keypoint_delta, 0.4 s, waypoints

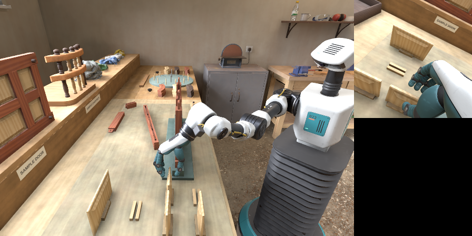R -21 469 528, 0 96 -27, -100 0 1, 32, tips 15 23 124, 21 70 125, 4 71 125, -13 71 122, -28 73 109. Base. Camera 598, 0 44 90, 100 -1 0

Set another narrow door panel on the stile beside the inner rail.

R500537489491500500507500500t500506499i500495500m500495500r500496500l500496500 B500500500
